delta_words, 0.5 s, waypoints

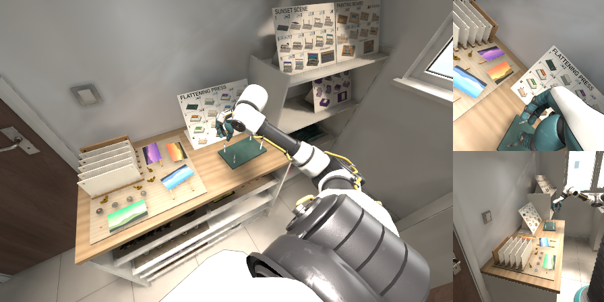R -3 456 516, 0 100 0, -64 0 77, 16, tips 15 31 125, 24 63 125, 6 63 125, -10 40 66, -21 39 59. Base. Head -40 46. Camera 708, 0 72 69, 100 0 0

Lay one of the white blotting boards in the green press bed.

R right 1 tipaway 0 close 1t500500500i500500500m500500500r500500500l500500500 B486560536
